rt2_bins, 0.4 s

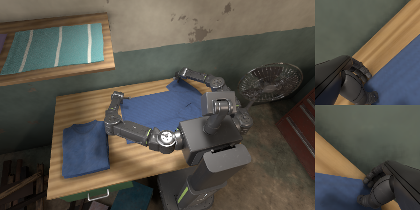R 722 -95 14, 0 0 -100, 100 -3 0, 26, tips 13 20 105, 18 58 106, 3 59 105, -10 59 102, -23 62 92. L 621 396 13, 0 0 -100, -100 4 0, 29, tips 12 -18 104, 18 -60 105, 3 -59 105, -10 -60 102, -24 -60 91. Base. Camera -293 373 1202, 55 -16 -82, -26 -97 2

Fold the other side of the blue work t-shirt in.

0 124 128 128 128 128 128 233 128 133 128 128 121 128 128 123 128 128 123 128 128 123 128 124 128 127 128 128 128 194 128 126 128 128 132 128 128 132 128 128 133 128 129 133 128 128 128 128
